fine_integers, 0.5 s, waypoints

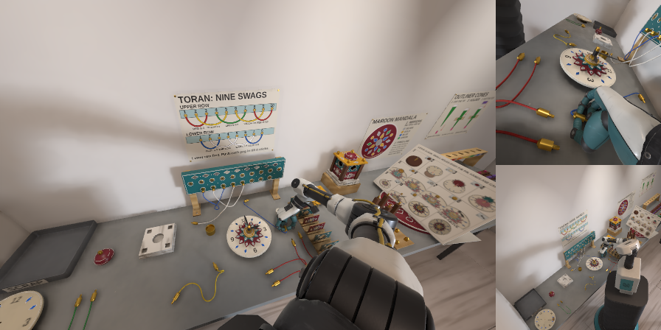R 256 -522 5, -21 18 -96, 64 77 0, 1, tips 18 35 105, 20 57 108, 7 45 63, -10 42 56, -22 41 51. Base. Head -45 35. Camera 55 -69 717, 58 -58 -58, -71 -71 0
25580,-52214,488,-9835,-27020,-1402,109,1770,3457,10550,1964,5681,10777,665,4453,6320,-1041,4180,5589,-2184,4106,5092,0,0,0,-7843,6101

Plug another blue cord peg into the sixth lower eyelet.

25439,-52073,-312,-9844,-27000,-1354,0,1861,4182,10222,2055,4807,10302,665,4454,6416,-1041,4281,5589,-2137,4106,5077,-5,-37,0,-7840,6102
